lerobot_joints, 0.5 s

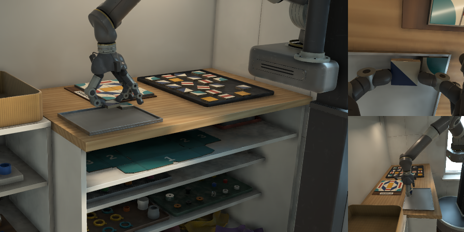R joints -62 60 -35 83 19 60 93, 547 379 29, 0 -9 -100, -2 -100 9, 41, tips 0 -35 158, 30 99 175, 0 29 160, -30 95 176. Torso joints 766. Base. Camera -820 1243 498, 73 -61 -30, -63 -78 4
{"j1.pos": -62.3, "j2.pos": 60.2, "j3.pos": -35.1, "j4.pos": 83.2, "j5.pos": 18.6, "j6.pos": 60.0, "j7.pos": 93.0, "grip.pos": 27, "thumb_x.pos": 0.0, "thumb_y.pos": -35.1, "thumb_z.pos": 157.8, "index_x.pos": 30.3, "index_y.pos": 99.4, "index_z.pos": 174.9, "middle_x.pos": 0.0, "middle_y.pos": 29.4, "middle_z.pos": 160.0, "ring_x.pos": -30.3, "ring_y.pos": 95.2, "ring_z.pos": 176.3, "t1.pos": 765.6, "forward.pos": 0.0, "left.pos": 0.0, "turn_left.pos": 0.0}

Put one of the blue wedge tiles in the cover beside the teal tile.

{"j1.pos": -62.2, "j2.pos": 60.6, "j3.pos": -35.1, "j4.pos": 83.1, "j5.pos": 18.5, "j6.pos": 60.2, "j7.pos": 93.3, "grip.pos": 17, "thumb_x.pos": 0.0, "thumb_y.pos": -29.1, "thumb_z.pos": 155.0, "index_x.pos": 30.3, "index_y.pos": 99.0, "index_z.pos": 175.1, "middle_x.pos": 0.0, "middle_y.pos": 19.4, "middle_z.pos": 156.1, "ring_x.pos": -30.3, "ring_y.pos": 95.1, "ring_z.pos": 176.4, "t1.pos": 765.6, "forward.pos": 0.0, "left.pos": 0.0, "turn_left.pos": 0.0}
